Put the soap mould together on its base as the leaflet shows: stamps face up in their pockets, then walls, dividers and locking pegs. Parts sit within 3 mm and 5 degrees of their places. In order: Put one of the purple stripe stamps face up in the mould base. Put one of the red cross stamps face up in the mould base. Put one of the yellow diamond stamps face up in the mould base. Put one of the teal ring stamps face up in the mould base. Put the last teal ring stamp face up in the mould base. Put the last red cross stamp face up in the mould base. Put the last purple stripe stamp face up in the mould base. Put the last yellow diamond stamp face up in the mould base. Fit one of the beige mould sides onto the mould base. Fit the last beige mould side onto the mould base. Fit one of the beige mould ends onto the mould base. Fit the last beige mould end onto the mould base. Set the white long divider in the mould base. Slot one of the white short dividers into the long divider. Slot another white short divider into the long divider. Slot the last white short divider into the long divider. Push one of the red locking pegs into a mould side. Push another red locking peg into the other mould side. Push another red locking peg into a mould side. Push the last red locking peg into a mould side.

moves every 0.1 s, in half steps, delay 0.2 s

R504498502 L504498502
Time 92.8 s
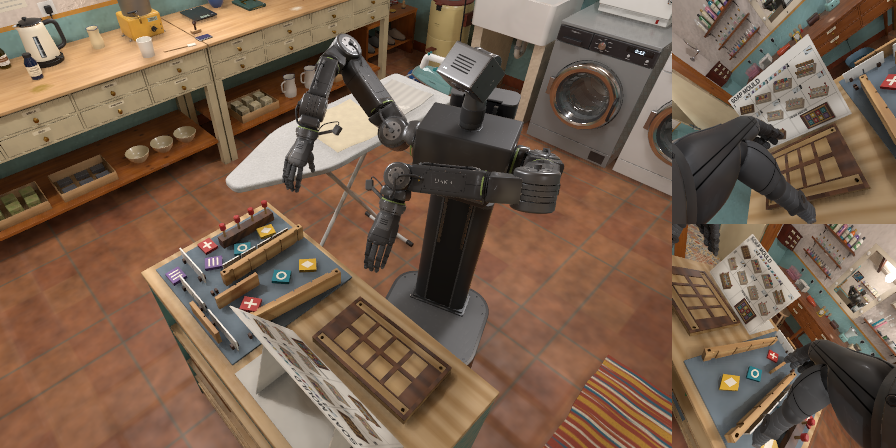C544 R473704506500600500454500411081t513490603i518589604m503589605r489590602l476588586e503653599 L521712441500600500546500589081t513510603i518411604m503410605r489410602l476412586e604659437

hold
Ri501500500r500491501l500498501
Rm501500500r500464495l502480506
Ri502500500m502500500r502447473l505455497
Rr502457456l506449473 L502500500
Rl503468461
R502498500l502490471
Rl500500486
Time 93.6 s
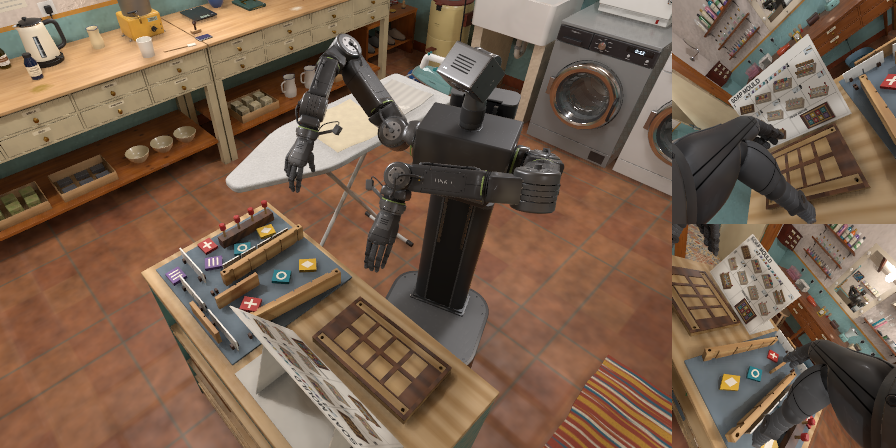C544 R473704506500600500454500411081t513490603i520589604m505589605r491534568l482535573e503653599 L521712441500600500546500589081t513510603i518411604m503410605r489410602l476412586e604659437

Rr500501496
Rr500500498l501500498 B500498505
Rr500500498l500500499 B501492517
Rr500500499 L502498502 B502484533
B504477549
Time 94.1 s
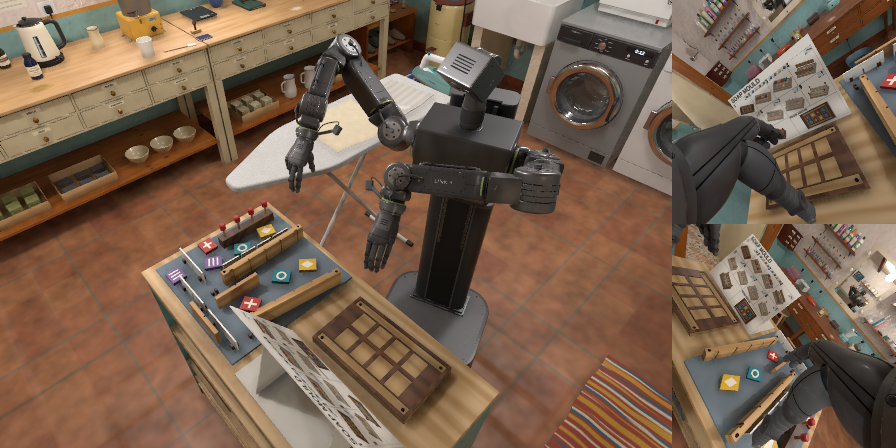C544 R473704505500600500455500411081t513489603i520589604m505589605r491533557l482532551e501653597 L521712440500600500545500589081t513510603i518411604m503410605r489410602l476412586e605659438

B505472561
B506469568
Rr500500499 B506468570
B506469568
B505472562
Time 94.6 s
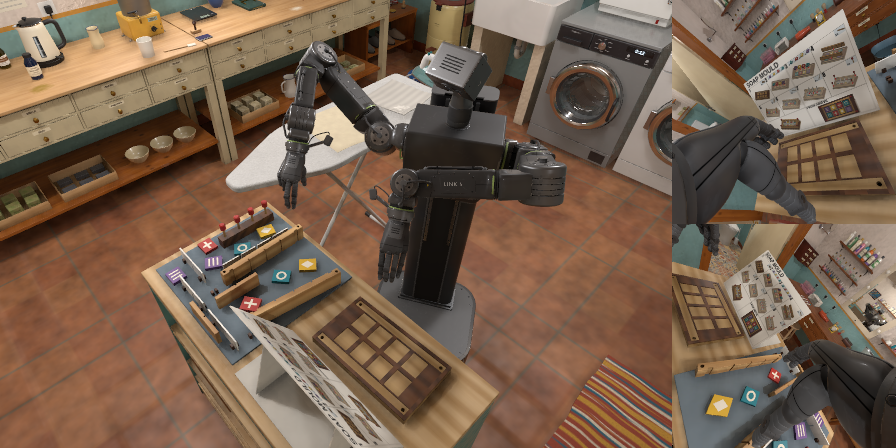C544 R468704484500600500473500404081t513489603i520589604m505589605r491533556l482532550e476653578 L529712430500600500527500596081t513510603i518411604m503410605r489410602l476412586e612660445

B504477551
B503484536
B501491519
hold
hold
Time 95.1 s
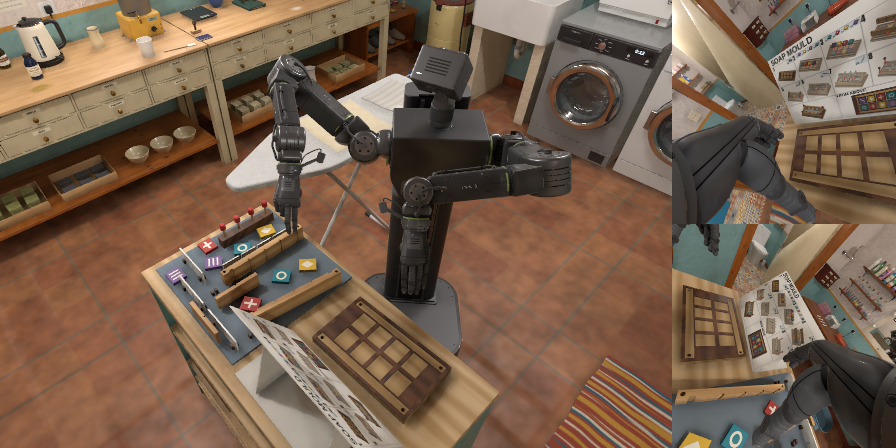C544 R469704464500600500492500400081t513489603i520589604m505589605r491533555l482532550e461653561 L538712423500600500508500600081t513510603i518411604m503410605r489410602l476412586e617659452

hold
hold
hold
R500500502
hold
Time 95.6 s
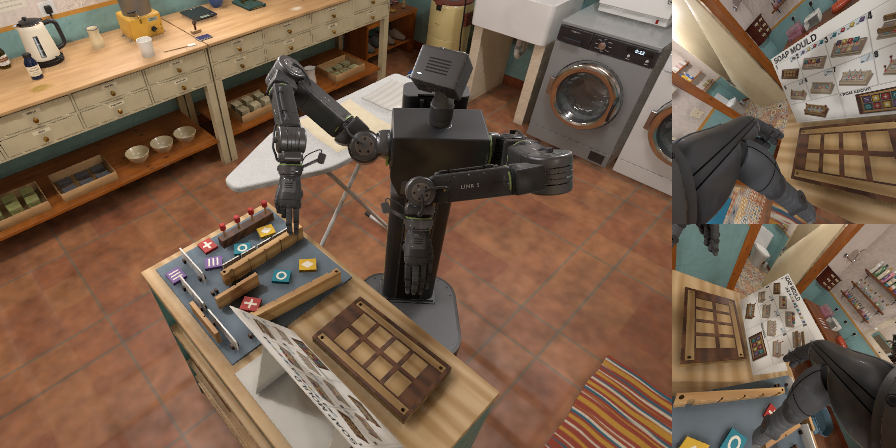C544 R469704464500600500492500400081t513489603i520589604m505589605r491533555l482532550e461653561 L539712423500600500508500600081t513510603i518411604m503410605r489410602l476412586e617659452

hold
hold
hold
R496498502i500499500
R464498506500506500500t500506501i500491501m500494500
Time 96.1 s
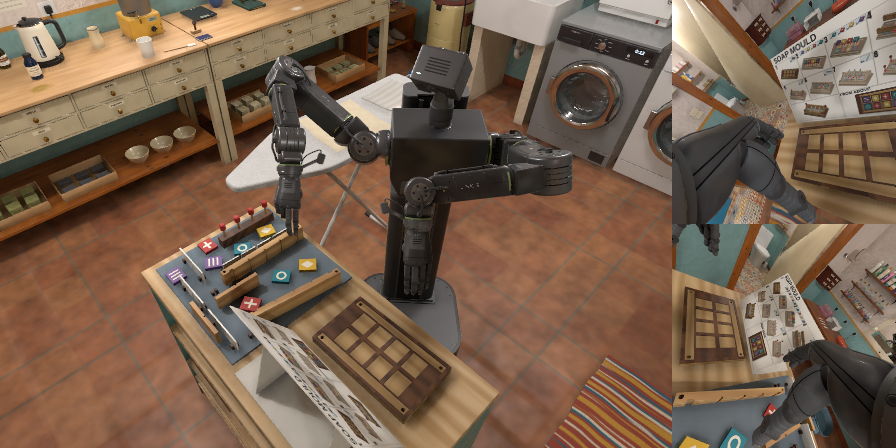C544 R469704464500600500492500400081t513489603i520589604m505589605r491533555l482532550e461653561 L539712423500600500508500600081t513510603i518411604m503410605r489410602l476412586e617659452

R429498511500512500500t500511501i500486501m500488500
R393498515500516500500t500511501i500488500m500488500
R371498517500520500500t500505500i500495500m500494500
R359498519500520502500t500505500i500498500m500495500
R355500520500522502500t500505500i500497500m500498500e488518499
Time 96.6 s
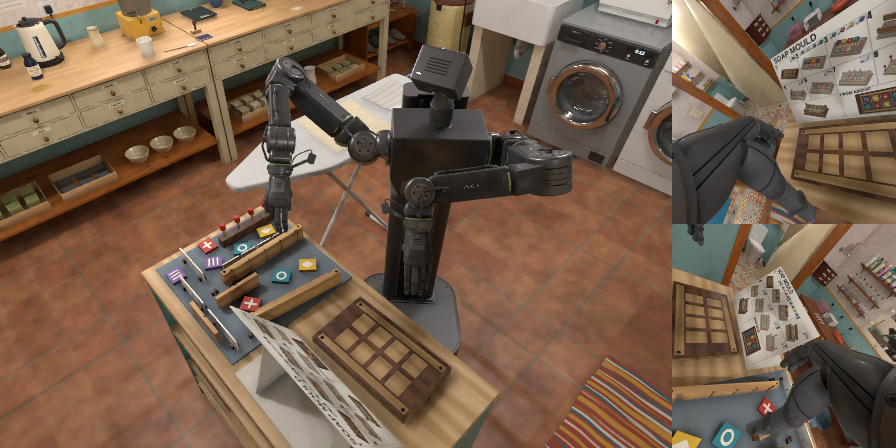C544 R458704466501600500486500401064t513500605i520575605m505578605r491533555l482532550e460656564 L539712423500600500508500600081t513510603i518411604m503410605r489410602l476412586e617659452

R355498520500522502500t500517500i500491500m500492499r500501498l501501498e485516491
R355498520500522502500t500504500i500498500m500498500r500501500l501501500e483516483
R355498520500522502500t500498500i500503500
R355500520500522504500i500505500r500500501l500500501
R355498520500522504500m500501500
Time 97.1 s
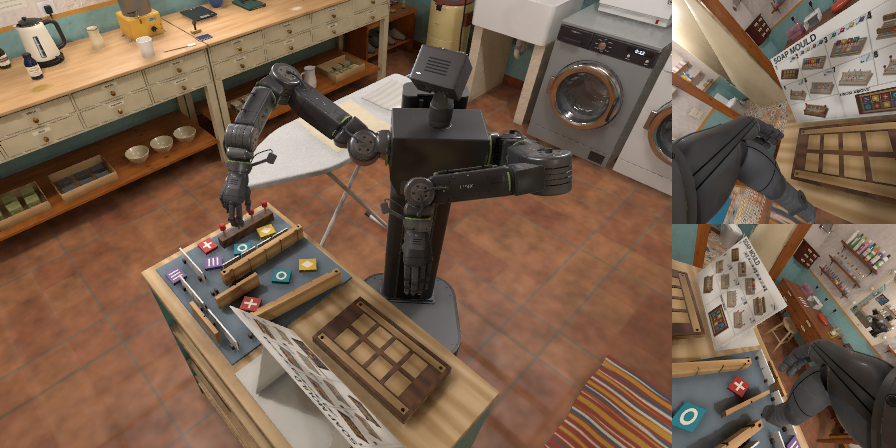C544 R429704469501600500472500404048t513511605i520570605m505572605r491534555l482533550e456661562 L539712423500600500508500600081t513510603i518411604m503410605r489410602l476412586e617660452

R353500520500522504500
R355502520500522502500
R355506520500524502500
R359520517500524502500e463538432
R365538517500524504500
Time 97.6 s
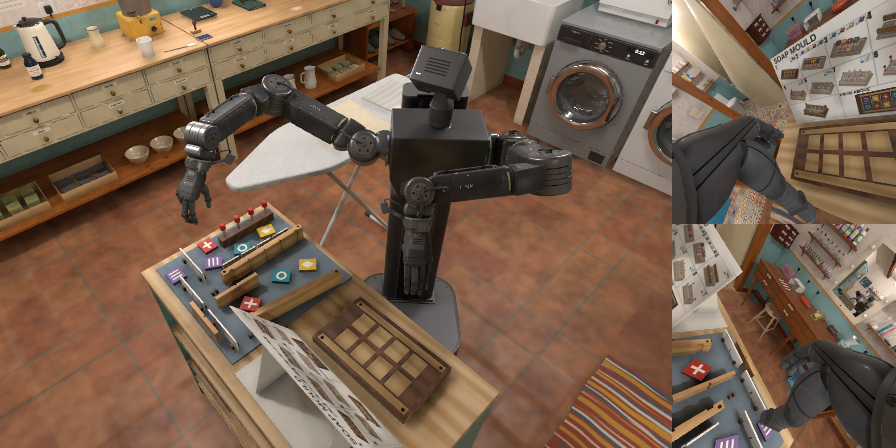C544 R400704473501600500459500409056t513505605i520574605m505573605r491534556l482533550e450667554 L539712423500600500508500600081t513510603i518411604m503410605r489410602l476412586e617660452

R381568516500522504500
R401594515500522504500
R429616513500522502500
R453630509500522502500
R474638506502522504500
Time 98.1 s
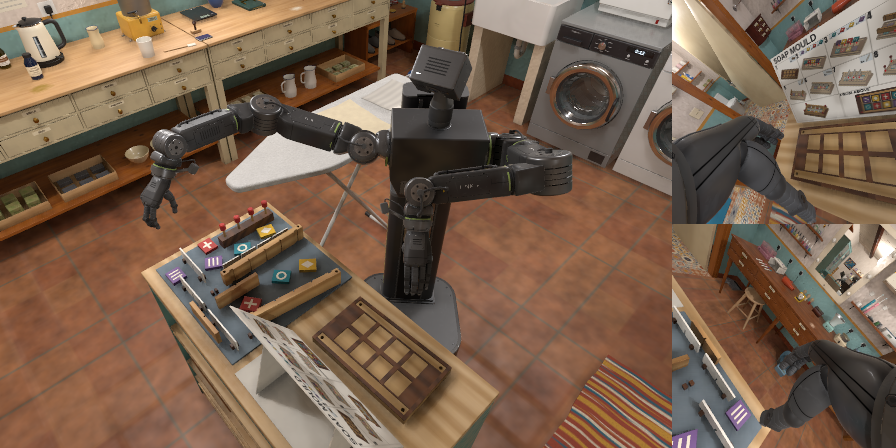C544 R375715476501600500445500416056t513505605i520574605m505573605r491534556l482533550e443677542 L539712423500600500508500600081t513510603i518411604m503410605r489410602l476412586e617659452

R490642503502522504500
R498640502500522502500
R502632502500520502500
R502616504500518502500
R504598504500514502500
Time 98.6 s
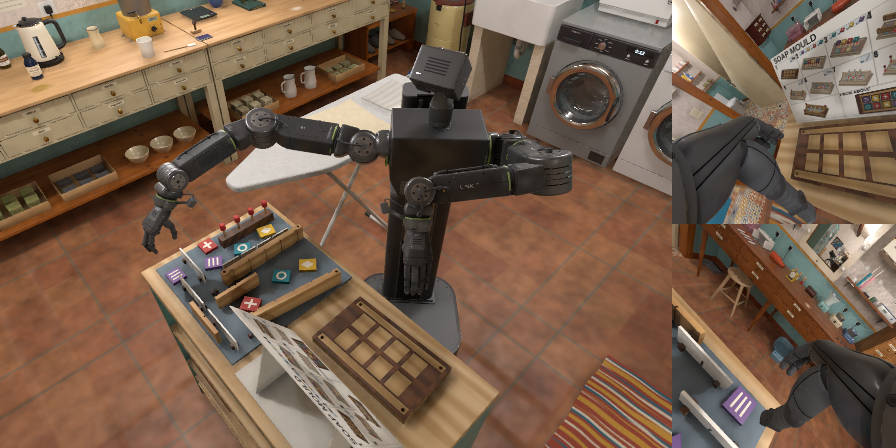C544 R370743476501600500433500425056t513505605i520574605m505573605r491534556l482533550e442684539 L539712423500600500508500600081t513510603i518411604m503410605r489410602l476412586e617659452

R504576504500512500500
R504556502
R502532502
hold
hold
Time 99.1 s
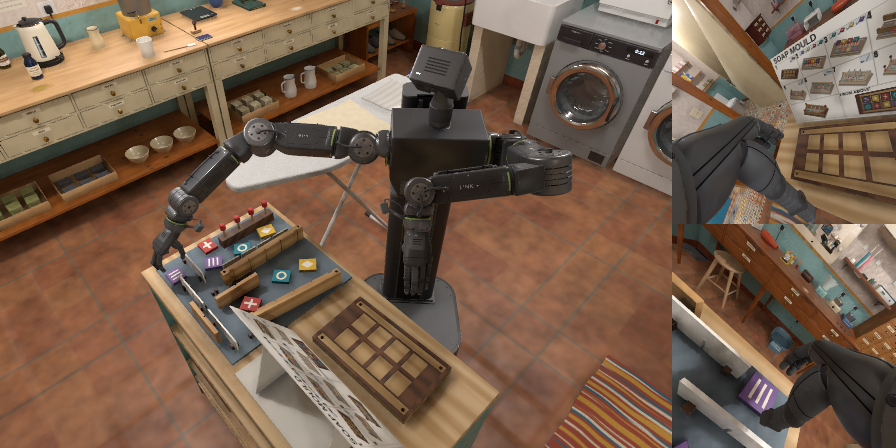C544 R370760477501600500427500432056t513505605i520574605m505573605r491534556l482533550e441689536 L539712423500600500508500600081t513510603i518411604m503410605r489410602l476412586e617659452

hold
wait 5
R506496504
hold
hold
hold
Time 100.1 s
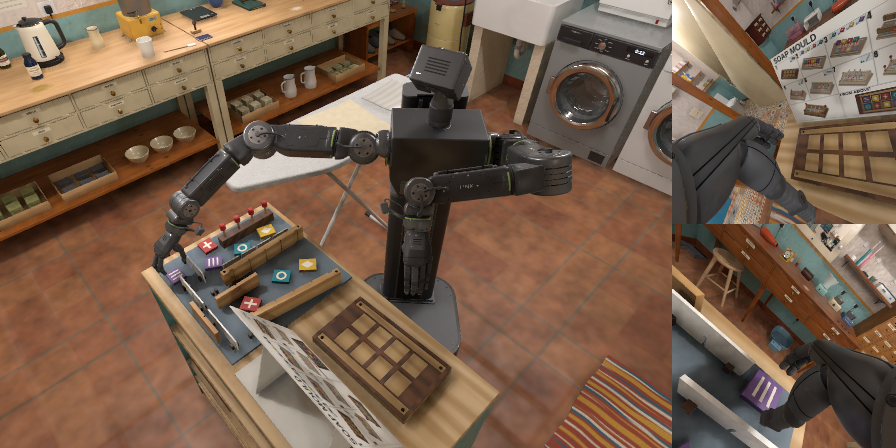C544 R370762477500600500427500432056t513505605i520574605m505573605r491534556l482533550e441689536 L539712423500600500508500600081t513510603i518411604m503410605r489410602l476412586e617659452

hold
R500510498
R498524494500502502500
R498538494
R500546496
R502542498
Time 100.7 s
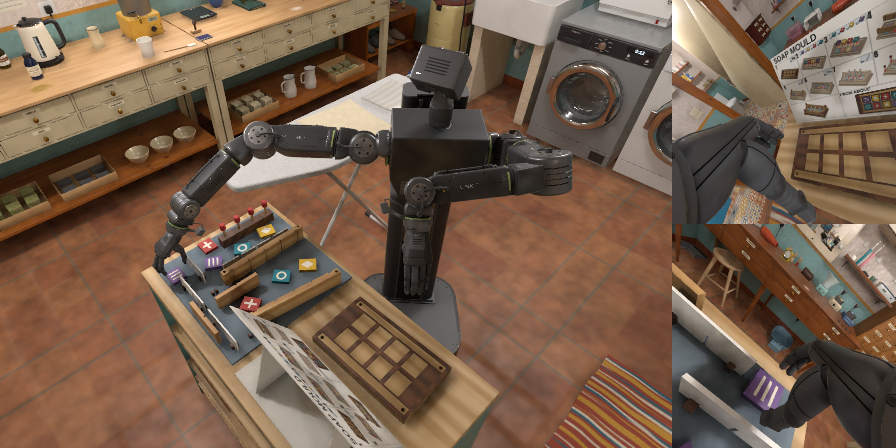C544 R370764476500600500427500432056t513505605i520574605m505573605r491534556l482533550e441691535 L539712423500600500508500600081t513510603i518411604m503410605r489410602l476412586e617659452

R504536500
hold
R504510502
hold
Rt500502500i500497500m500497500
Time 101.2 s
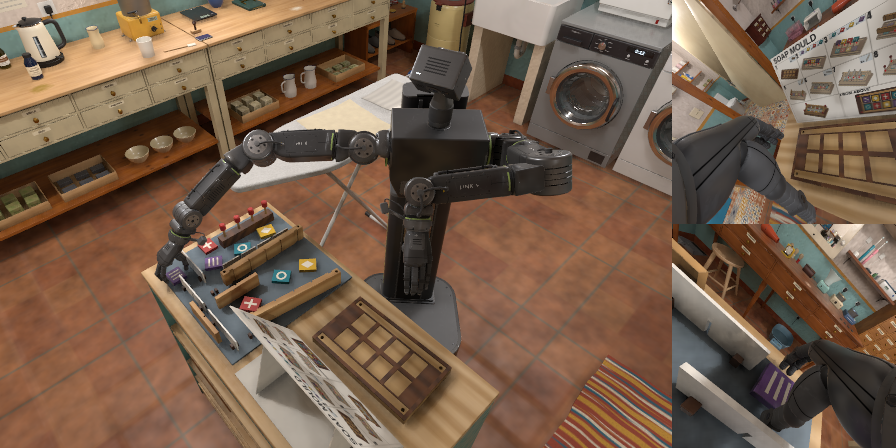C544 R370771476500600500426500432056t513505605i520574605m505573605r491534556l482533550e441695532 L539712423500600500508500600081t513510603i518411604m503410605r489410602l476412586e617659452

R502498502t500504500i500495500m500495500
Ri500495500m500495500
Rt500504500i500495500m500495500
Rt500504500i500495500m500495500
Rt500504500i500495500m500495500
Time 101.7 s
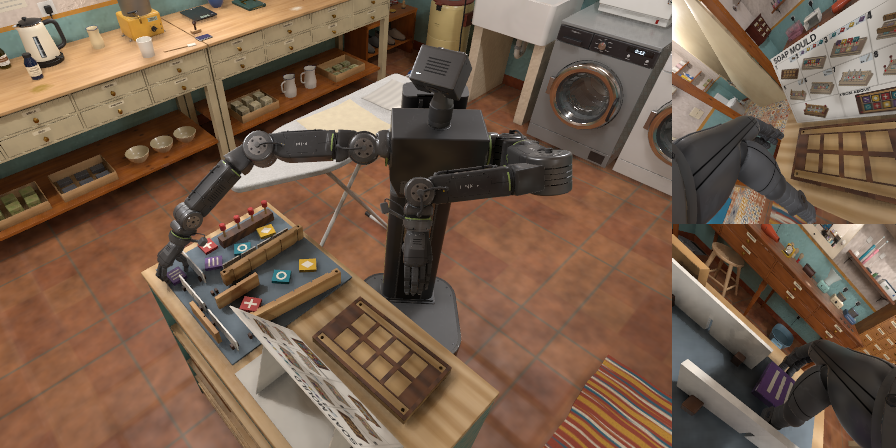C544 R370772476500600500426500432048t513509605i520569605m505569605r491534556l482533550e441695532 L539712423500600500508500600081t513510603i518411604m503410605r489410602l476412586e617659452

Rt500499500i500498500m501500500
Rt500508499i500497500m500497499r500500499l500500499
R502494502t501518497i499493499m500493498r500500497l500500498
R504472502498496500500t502524495i499490498m499489497l501500498
R506446502498492500500i499489498l501500498
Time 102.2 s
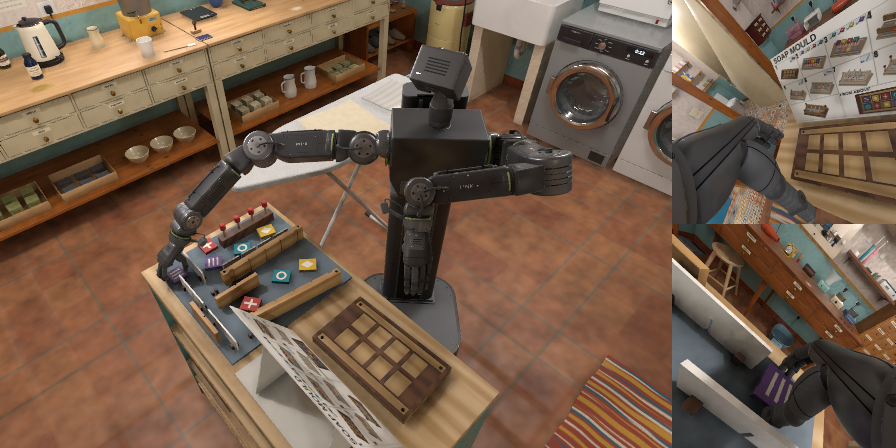C544 R370772476500600500426500432042t513511604i520566605m506566605r491534554l482533549e441695532 L539712423500600500508500600081t513510603i518411604m503410605r489410602l476412586e617659452

R518416497500482500500t502523495i499487498m499487497r500500498l501501498
R534396492500474500500m500487497r500500498
R561392484500466500500t501523495r500500498l500500498
R589402476500464500500
R612424468500462498500r500500498l500500498
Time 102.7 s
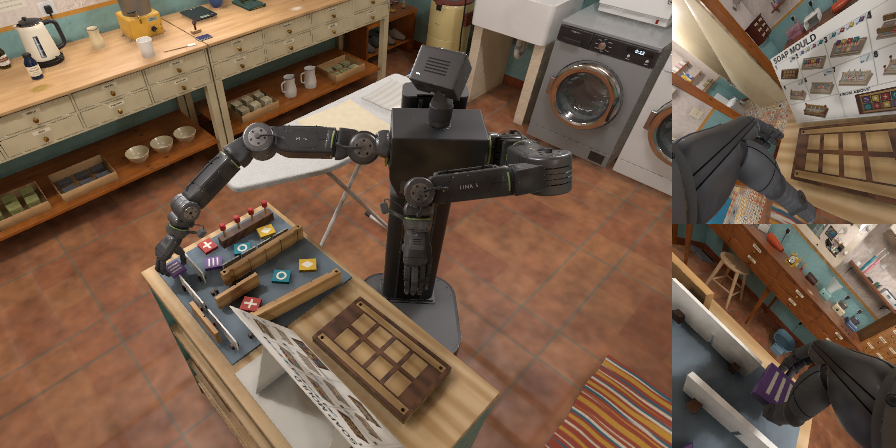C544 R372759475499600500433500426041t513512604i520565605m505565605r492534551l482534546e441686538 L539712423500600500508500600081t513510603i518411604m503410605r489410602l476412586e617659452

R630448461500460498500
R640470459500460498500
R643484456500460498500r500501498l500501498e513460515
R645492456500460498500
R646496458500460498500
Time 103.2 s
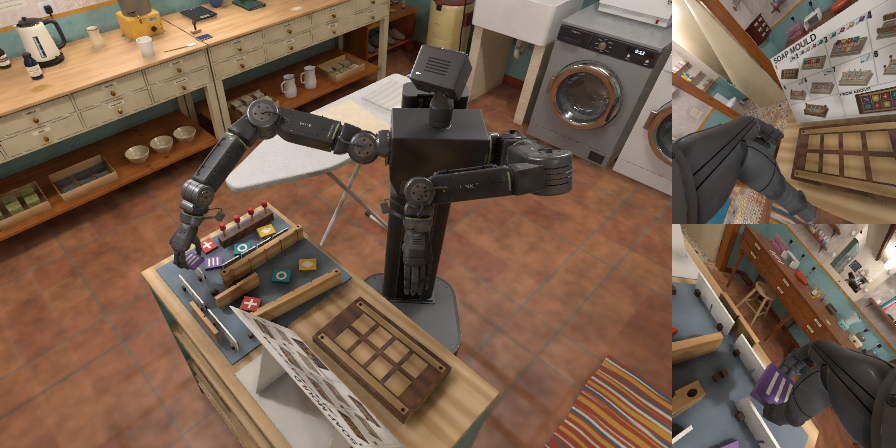C544 R397747466499600500457500410041t513512604i520565605m505565605r492534549l482534544e445675546 L539712423500600500508500600081t513510603i518411604m503410605r489410602l476412586e617659452

R645498456500460498500
R645498456500460498500
R645500456500460498500r500501499
R645498456500460498500
R647500456500460498500
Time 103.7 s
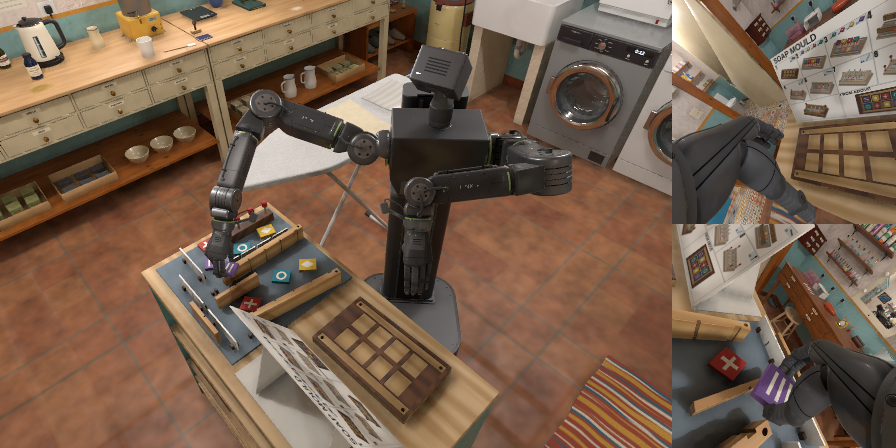C544 R422746458499600500480500402041t513512604i520565605m505565605r492535548l482535543e446670545 L539712423500600500508500600081t513510603i518411604m503410605r489410602l476412586e617659452

R647498456500460498500
R647500456500460498500
R645498456498460498500
R646498458498460498500
R644498458498462498500
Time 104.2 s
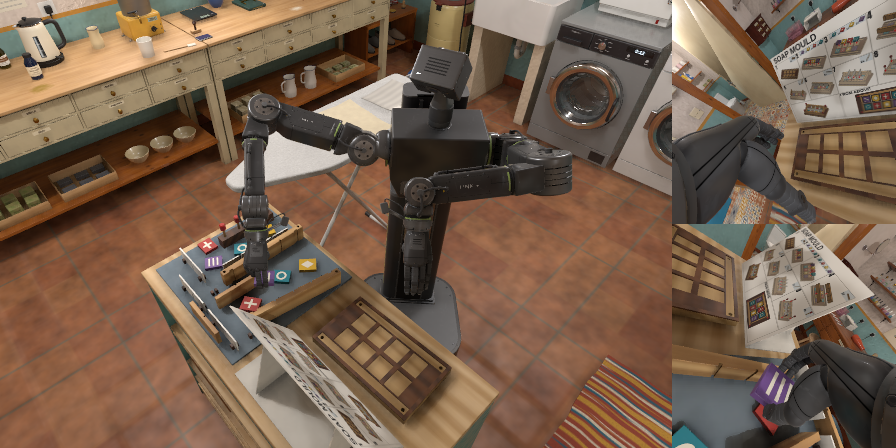C544 R451747449499600501507501400041t513512604i520565605m505565605r492536547l482535543e444675539 L539712423500600500508500600081t513510603i518411604m503410605r489410602l476412586e617659452

R643498456500462498500
R643498456500462498500
R643498456500462498500
R641500456498460498500
R642508458498460500500
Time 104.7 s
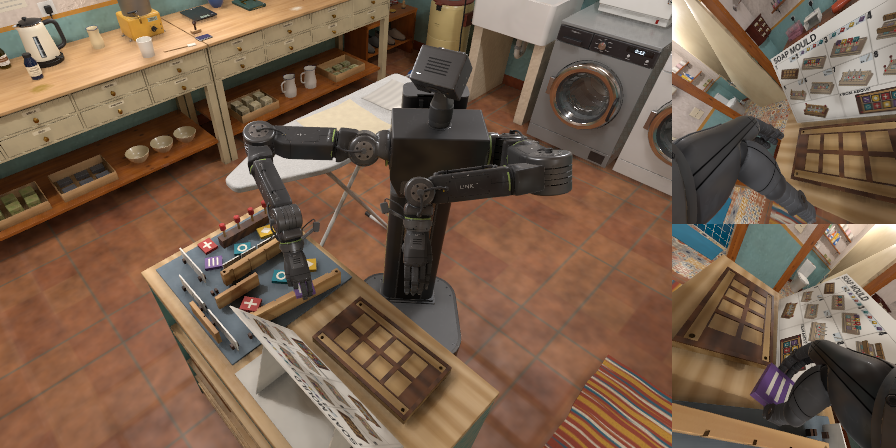C544 R479747439500600501533501406041t513512604i520565605m505565605r492536547l482535543e441697527 L539712423500600500508500600081t513510603i518411604m503410605r489410602l476412586e617659452

R638518459498460500500
R628538463498462500500
R612554468498466500500
R583566476498470500500
R555570486498474500500
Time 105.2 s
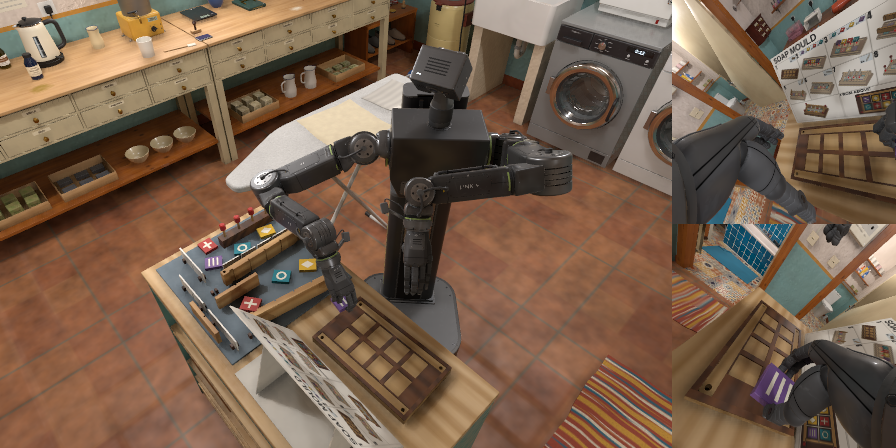C544 R505751430500600500557500418041t513512604i520565605m505565605r492536547l482535543e450722507 L539712423500600500508500600081t513510603i518411604m503410605r489410602l476412586e617659452

R530564494500482500500
R514550499500488500500
R506530502
R504514502
hold
